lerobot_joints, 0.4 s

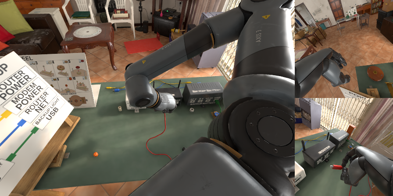R joints 97 82 -110 134 -101 98 2, 346 -282 155, 19 -5 -98, -34 -94 -2, 0, tips 16 38 107, 24 51 109, 6 44 70, -13 41 63. L joints 116 108 -79 103 -99 111 -84, 459 402 498, 26 -13 -96, -18 -98 9, 30, tips 17 -23 123, 26 -70 124, 6 -70 124, -15 -70 121. Torso joints 663. Base. Head -35 50. Camera 113 -44 613, 53 -37 -77, -57 -82 0
{"right_j1.pos": 97.4, "right_j2.pos": 82.2, "right_j3.pos": -109.6, "right_j4.pos": 133.8, "right_j5.pos": -101.2, "right_j6.pos": 98.5, "right_j7.pos": 2.5, "right_grip.pos": 0, "right_thumb_x.pos": 15.9, "right_thumb_y.pos": 37.5, "right_thumb_z.pos": 107.4, "right_index_x.pos": 24.3, "right_index_y.pos": 51.0, "right_index_z.pos": 109.3, "right_middle_x.pos": 5.6, "right_middle_y.pos": 43.9, "right_middle_z.pos": 70.5, "right_ring_x.pos": -13.2, "right_ring_y.pos": 40.6, "right_ring_z.pos": 62.8, "left_j1.pos": 116.2, "left_j2.pos": 107.7, "left_j3.pos": -78.5, "left_j4.pos": 103.3, "left_j5.pos": -98.8, "left_j6.pos": 110.6, "left_j7.pos": -84.4, "left_grip.pos": 32, "left_thumb_x.pos": 16.8, "left_thumb_y.pos": -23.0, "left_thumb_z.pos": 123.3, "left_index_x.pos": 25.6, "left_index_y.pos": -69.7, "left_index_z.pos": 124.3, "left_middle_x.pos": 5.6, "left_middle_y.pos": -70.1, "left_middle_z.pos": 124.5, "left_ring_x.pos": -14.6, "left_ring_y.pos": -69.9, "left_ring_z.pos": 121.3, "t1.pos": 662.9, "forward.pos": 0.0, "left.pos": 0.0, "turn_left.pos": 0.0, "pan.pos": -35.0, "tilt.pos": 50.1}

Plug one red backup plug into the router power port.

{"right_j1.pos": 94.4, "right_j2.pos": 99.3, "right_j3.pos": -112.9, "right_j4.pos": 139.7, "right_j5.pos": -101.7, "right_j6.pos": 100.6, "right_j7.pos": 6.0, "right_grip.pos": 0, "right_thumb_x.pos": 18.6, "right_thumb_y.pos": 43.7, "right_thumb_z.pos": 104.3, "right_index_x.pos": 24.3, "right_index_y.pos": 45.0, "right_index_z.pos": 105.3, "right_middle_x.pos": 5.6, "right_middle_y.pos": 43.9, "right_middle_z.pos": 67.0, "right_ring_x.pos": -13.3, "right_ring_y.pos": 41.9, "right_ring_z.pos": 59.4, "left_j1.pos": 116.2, "left_j2.pos": 107.7, "left_j3.pos": -78.5, "left_j4.pos": 103.3, "left_j5.pos": -98.9, "left_j6.pos": 110.5, "left_j7.pos": -84.5, "left_grip.pos": 32, "left_thumb_x.pos": 16.8, "left_thumb_y.pos": -23.3, "left_thumb_z.pos": 123.2, "left_index_x.pos": 25.6, "left_index_y.pos": -69.7, "left_index_z.pos": 124.3, "left_middle_x.pos": 5.6, "left_middle_y.pos": -69.3, "left_middle_z.pos": 124.5, "left_ring_x.pos": -14.8, "left_ring_y.pos": -70.0, "left_ring_z.pos": 121.3, "t1.pos": 662.9, "forward.pos": 0.0, "left.pos": 0.0, "turn_left.pos": 0.0, "pan.pos": -34.8, "tilt.pos": 50.0}
